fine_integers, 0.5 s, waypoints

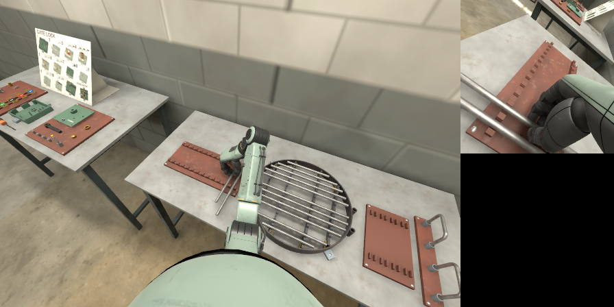R 639 -46 36, -8 -13 -99, 50 85 -15, 6, tips 19 44 148, 31 70 150, 8 70 149, -13 49 76. Head -3 49. Camera 108 -5 774, 66 -4 -75, -6 -100 0
63944,-4633,3630,-8077,-29858,2247,633,1942,4432,14817,3072,6959,14987,781,6991,14928,-1345,4858,7647,-565,8492

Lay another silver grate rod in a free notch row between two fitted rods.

63231,-5260,6295,-8224,-29856,2236,0,2234,6876,13896,2878,5666,14499,709,5937,14437,-1345,4954,7083,-563,8494
